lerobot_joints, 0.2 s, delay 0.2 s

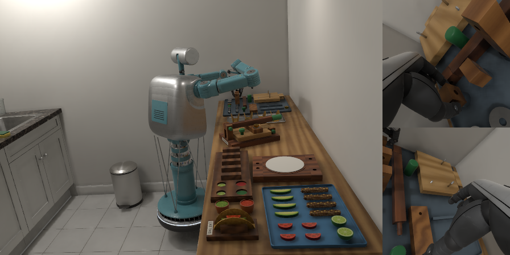R joints 116 53 -87 119 -110 83 -113, 528 -208 168, 0 0 -100, 100 -1 0, 71, tips 15 -12 123, 15 105 124, 6 43 75. L joints 95 12 -79 53 76 -55 -12, 707 58 48, 13 12 -98, -67 75 0, 16, tips 15 -25 124, 16 -68 125, 6 -44 63. Torso joints 226. Base. Camera -1372 -1853 734, 60 74 -31, 75 -65 -11
{"right_j1.pos": 115.5, "right_j2.pos": 53.0, "right_j3.pos": -87.0, "right_j4.pos": 118.5, "right_j5.pos": -109.8, "right_j6.pos": 83.4, "right_j7.pos": -113.3, "right_grip.pos": 74, "right_thumb_x.pos": 15.5, "right_thumb_y.pos": -12.0, "right_thumb_z.pos": 123.1, "right_index_x.pos": 15.4, "right_index_y.pos": 105.2, "right_index_z.pos": 123.6, "right_middle_x.pos": 6.0, "right_middle_y.pos": 43.3, "right_middle_z.pos": 74.7, "left_j1.pos": 94.5, "left_j2.pos": 12.3, "left_j3.pos": -79.0, "left_j4.pos": 52.5, "left_j5.pos": 75.7, "left_j6.pos": -55.4, "left_j7.pos": -11.5, "left_grip.pos": 17, "left_thumb_x.pos": 15.2, "left_thumb_y.pos": -25.2, "left_thumb_z.pos": 124.1, "left_index_x.pos": 15.9, "left_index_y.pos": -68.4, "left_index_z.pos": 125.4, "left_middle_x.pos": 6.1, "left_middle_y.pos": -44.1, "left_middle_z.pos": 63.2, "t1.pos": 226.3, "forward.pos": 0.0, "left.pos": 0.0, "turn_left.pos": 0.0}

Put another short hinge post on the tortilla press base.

{"right_j1.pos": 115.0, "right_j2.pos": 40.0, "right_j3.pos": -87.9, "right_j4.pos": 110.6, "right_j5.pos": -113.7, "right_j6.pos": 88.7, "right_j7.pos": -98.8, "right_grip.pos": 48, "right_thumb_x.pos": 15.6, "right_thumb_y.pos": 4.0, "right_thumb_z.pos": 124.2, "right_index_x.pos": 15.5, "right_index_y.pos": 81.7, "right_index_z.pos": 125.4, "right_middle_x.pos": 6.5, "right_middle_y.pos": 43.4, "right_middle_z.pos": 74.6, "left_j1.pos": 96.7, "left_j2.pos": 20.9, "left_j3.pos": -78.6, "left_j4.pos": 66.5, "left_j5.pos": 75.3, "left_j6.pos": -59.6, "left_j7.pos": -5.6, "left_grip.pos": 1, "left_thumb_x.pos": 16.5, "left_thumb_y.pos": -42.9, "left_thumb_z.pos": 119.1, "left_index_x.pos": 18.0, "left_index_y.pos": -50.3, "left_index_z.pos": 120.3, "left_middle_x.pos": 6.0, "left_middle_y.pos": -44.1, "left_middle_z.pos": 62.9, "t1.pos": 226.4, "forward.pos": 0.0, "left.pos": 0.0, "turn_left.pos": 0.0}
